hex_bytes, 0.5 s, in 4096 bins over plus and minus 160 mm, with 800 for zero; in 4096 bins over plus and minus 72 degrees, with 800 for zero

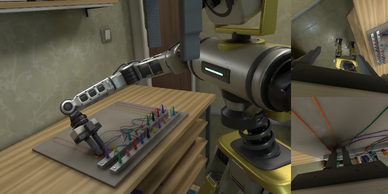R -218 484 735, 56 74 -37, 55 0 84, 17. L 27 44 308, 0 100 0, -29 0 96, 110. Base. Camera 1312, -3 36 93, 100 10 0

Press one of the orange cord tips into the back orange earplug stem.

8047FF80B800800800FFF800800800800800800000800800800
